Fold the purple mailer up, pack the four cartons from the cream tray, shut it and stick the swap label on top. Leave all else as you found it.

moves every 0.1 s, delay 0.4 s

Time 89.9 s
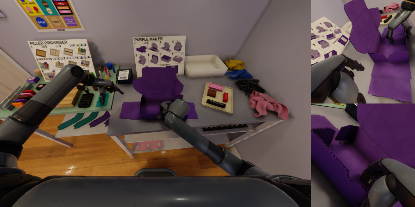C552 R517641339497600499475501597061t517508623i527588625m506582623r484580621e587614255 L438616355515598486420504440071t517513622i529395624m506456575r487459566e386580265 E500553

L507505499503505500500t500493502i499507501
L516510496506512500500t500489502i499511501
L521513494508516500500t500487501i499512500
L522514494509517499500t500490500i499512494
L521516493508517499500i499512489
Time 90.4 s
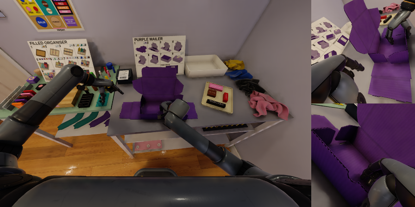C552 R517641339497600499475501597061t517508623i527587625m506582623r484580621e587614255 L439617355515598487419505442067t517511622i529398625m506456575r487459566e387581264 E500553

L518518494508516500500i499512485
L511528497507513500500t500499496i500504493
L502539501505509499500t500494491i500503495
L496539503t500489485
L494531504500501500500t500487494i499505498
